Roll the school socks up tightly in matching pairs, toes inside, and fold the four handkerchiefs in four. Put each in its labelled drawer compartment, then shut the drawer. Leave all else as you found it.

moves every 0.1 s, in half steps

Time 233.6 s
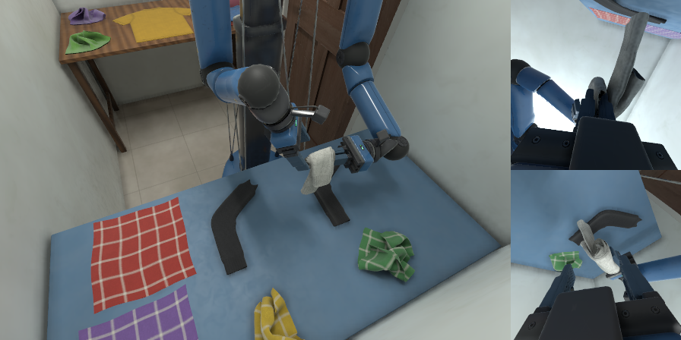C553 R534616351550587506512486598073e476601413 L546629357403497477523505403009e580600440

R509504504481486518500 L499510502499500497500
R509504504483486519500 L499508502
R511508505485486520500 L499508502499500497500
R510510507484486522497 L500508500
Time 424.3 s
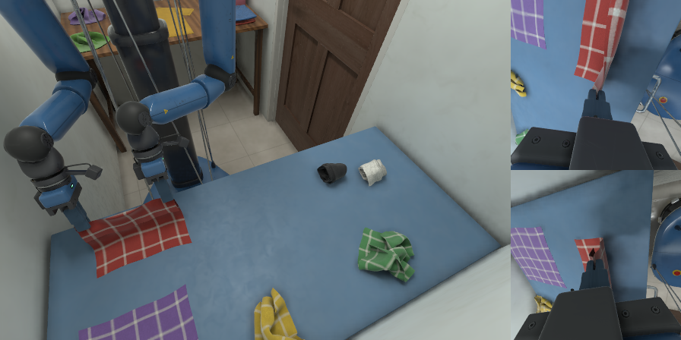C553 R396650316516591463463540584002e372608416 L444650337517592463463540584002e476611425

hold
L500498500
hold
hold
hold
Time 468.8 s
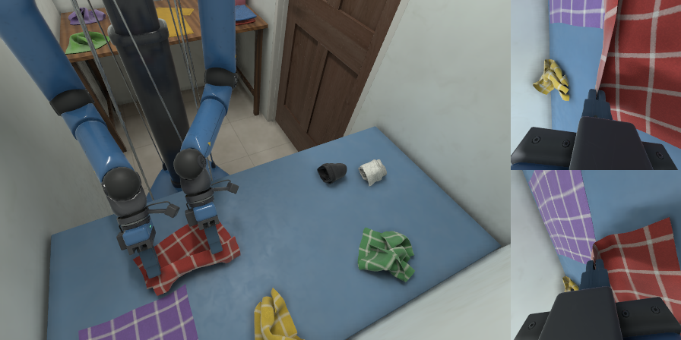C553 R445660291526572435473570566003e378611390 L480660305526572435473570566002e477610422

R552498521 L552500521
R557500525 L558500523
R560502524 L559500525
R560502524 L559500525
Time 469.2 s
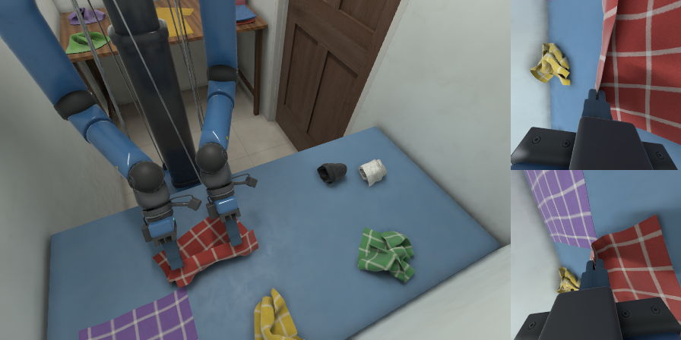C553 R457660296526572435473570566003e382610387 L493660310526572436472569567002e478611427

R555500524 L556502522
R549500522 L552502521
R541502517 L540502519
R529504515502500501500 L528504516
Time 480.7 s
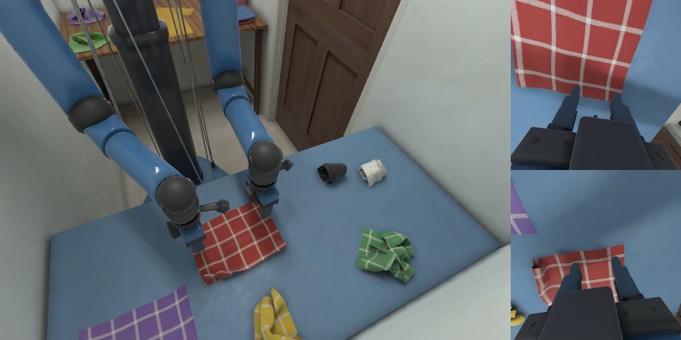C553 R463665314499600500453500588050e404603368 L508666339500600500453500588050e482610415

R497524509 L496524511
R497520508 L497520508
R499512504 L499512504
hold
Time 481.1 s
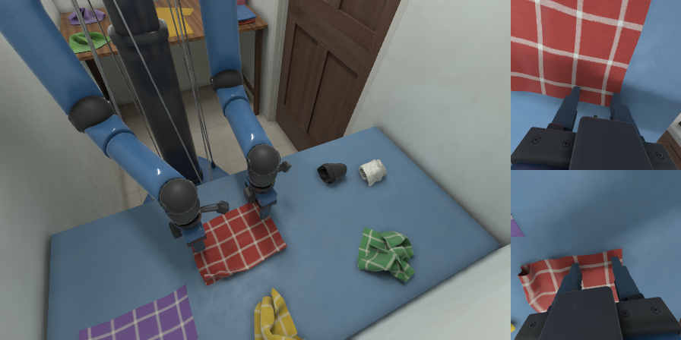C553 R463670316499600500453500588050e403603369 L507670341499600500453500588050e482610417

hold
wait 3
R500502500 L500502500
L500504500
R500502500 L500504500
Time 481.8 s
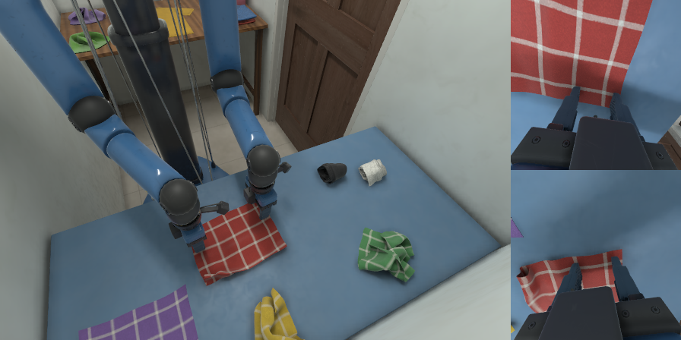C553 R463671316499600500453500588050e403603369 L507671341500600500453500588050e482610417

R500504500 L499506502
L499506502
R500500500500500500493 L500504500500500500493
L500502500
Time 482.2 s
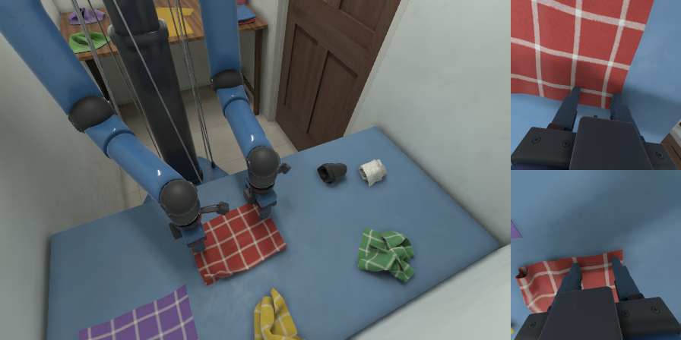C553 R463672316499600500453500588050e403603369 L507672341500600500453500588050e482610417

hold
hold
R500502500 L500500500500500500490
R500504500
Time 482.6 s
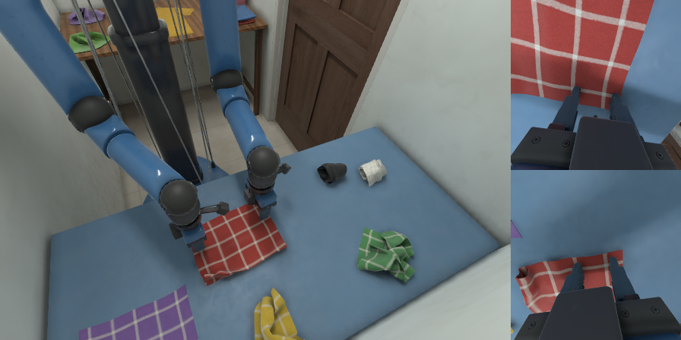C553 R463672316499600500453500588043e403603369 L507672341500600500453500588049e482610417

L500502500
R500502500 L500504500500500500503
R499504502500500500493 L500504500500500500494
hold
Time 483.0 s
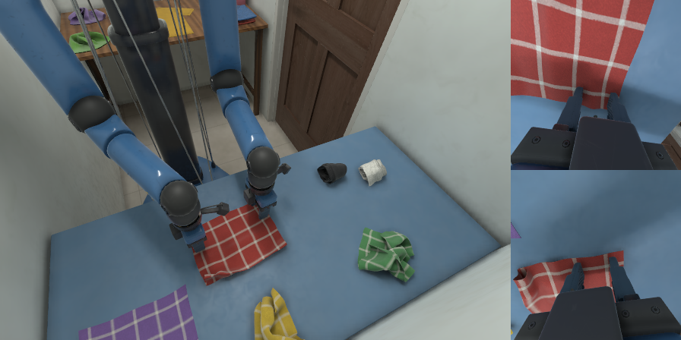C553 R463672316499600500453500588043e403603369 L507673341500600500453500588043e482610417

L500504500500500500490
R500500500500500500490 L500506500500500500490
R500502500 L499506502500500500503
R501504498500500500503 L499504502
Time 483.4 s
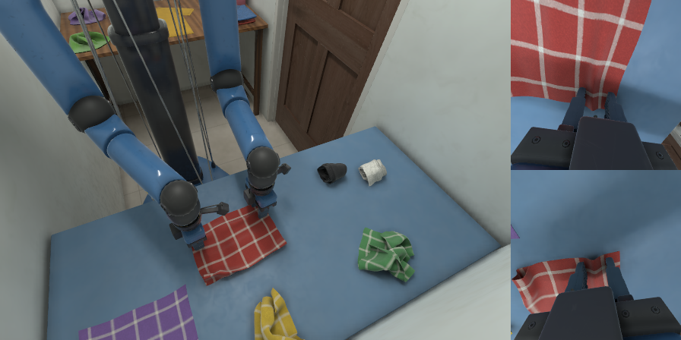C553 R463673317499600500453500588033e403603369 L507673341500600500453500588033e482610417

R501506498502500501495 L500504500500500500490
L500506500500500500490
R500506500500500500493 L500506500500500500490
R498506499500500500490
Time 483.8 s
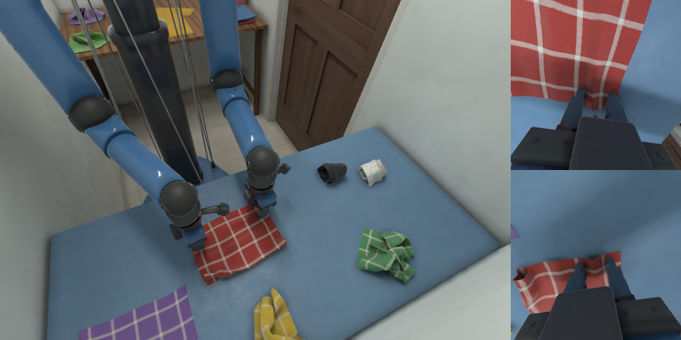C553 R463673316500600500453500588034e404603368 L507673341500600500453500588034e482610417

hold
R500506500500500500503 L500504500500500500503
R499506502500500500495 L500504500500500500493
L500506500500500500490
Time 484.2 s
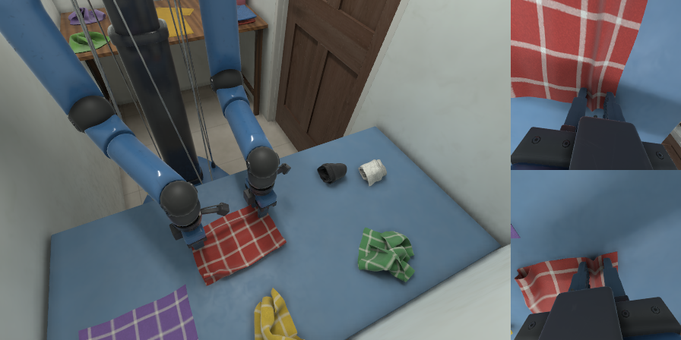C553 R463673316500600500453500588026e403603369 L507673341500600500453500588029e482610417

L500506500500500500490
hold
hold
L500504500
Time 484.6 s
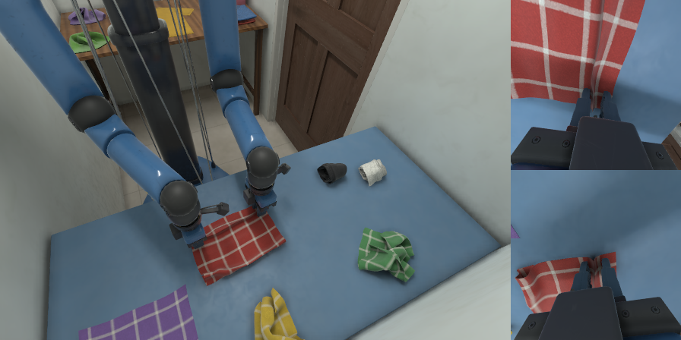C553 R463673317500600500453500588021e403603369 L507673341500600500453500588019e482610417

R498506499502500501492 L500506500500500500493
hold
hold
L500504500500500500504
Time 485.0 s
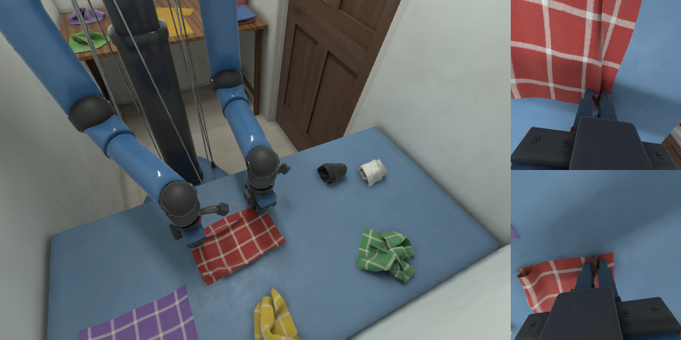C553 R463673317500600500453500588013e404603368 L507673341500600500453500588013e482610417

hold
L500506500
R500506500500500500494 L500506500500500500494
R500506500500500500494 L500506500500500500494
R498506499500500500494 L500506500500500500493
hold
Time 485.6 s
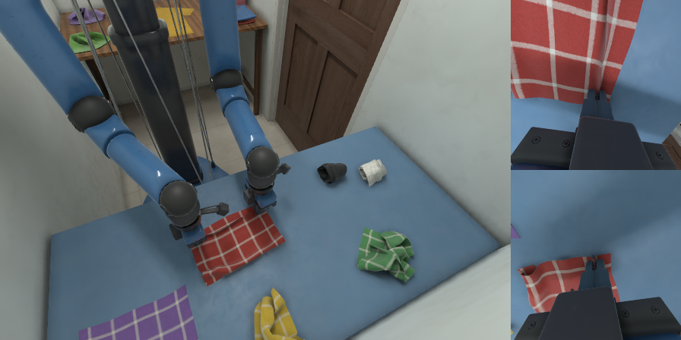C553 R463673316500600500453500588004e403603368 L507673341500600499453501588005e482610417

R497506501502500501495
hold
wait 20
L499508502
hold
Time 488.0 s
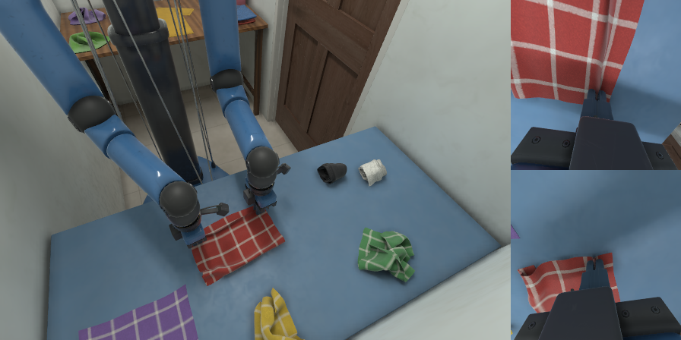C553 R463673316500600500453500588002e403603368 L507673341500600499453501588004e482610417

L499506502
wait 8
L499508502
hold
L499506502
hold
hold
hold
hold
hold
hold
hold
L499508502
hold
L499506502
hold
hold
R500496500498500499500 L499496502
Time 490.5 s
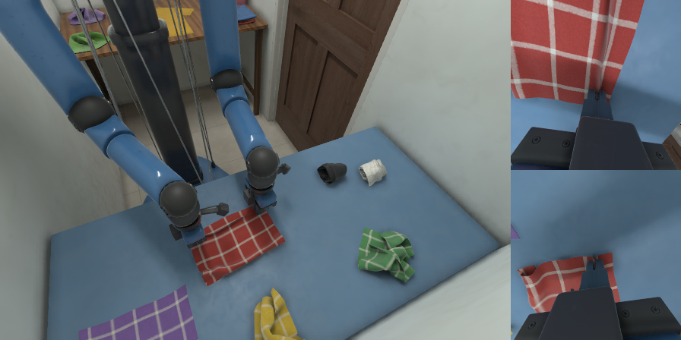C553 R463673316500600500453500588002e403603368 L507673341500600499453501588004e482610417

R501484498496498499500 L500484500498498499500
R504468495494498498500 L504468495494498498495
R505456493492500497500 L505456493493500495500
R503448491491500495500 L506448489491500495500
